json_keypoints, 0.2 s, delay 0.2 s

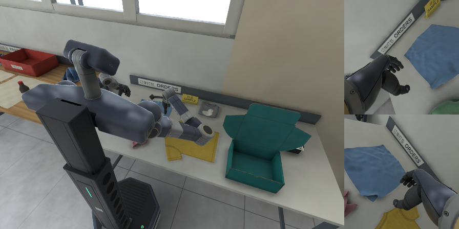R 476 -142 131, 0 1 -100, 92 39 1, 56, tips 15 11 124, 21 82 125, 4 82 125, -13 82 122, -28 84 109. L 485 184 137, 0 0 -100, -97 23 0, 55, tips 15 -12 124, 21 -81 125, 4 -82 126, -13 -82 122, -27 -85 110. Base. Camera -417 -473 923, 72 22 -66, 33 -94 4
{"right": {"points": [475.5, -142.5, 251.2, 441.1, -156.6, 131.0, 510.6, -126.8, 131.4], "thumb": [15.4, 11.4, 124.4], "index": [20.8, 82.1, 125.3], "middle": [3.9, 82.0, 125.5], "ring": [-12.7, 82.3, 121.6], "little": [-27.5, 84.1, 109.4]}, "left": {"points": [485.3, 184.3, 257.4, 448.5, 192.3, 137.5, 521.7, 175.2, 137.4], "thumb": [14.9, -11.6, 124.4], "index": [20.8, -81.5, 125.4], "middle": [3.8, -82.0, 125.7], "ring": [-12.8, -82.3, 121.8], "little": [-27.5, -84.5, 109.6]}, "base": [0.0, 0.0, 0.000]}

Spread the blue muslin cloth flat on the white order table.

{"right": {"points": [500.3, -173.0, 269.9, 464.1, -183.4, 149.9, 536.6, -162.6, 149.9], "thumb": [15.5, 11.5, 124.4], "index": [20.7, 82.2, 125.3], "ring": [-12.7, 82.5, 121.7], "little": [-27.7, 83.9, 109.6]}, "left": {"points": [502.6, 194.6, 270.7, 465.9, 203.9, 150.8, 538.5, 184.2, 150.6], "thumb": [14.9, -12.1, 124.9], "index": [21.5, -81.7, 125.2], "middle": [4.4, -81.4, 125.8], "ring": [-13.0, -82.5, 122.0], "little": [-27.4, -84.5, 109.7]}, "base": [-0.2, 0.0, 0.000]}
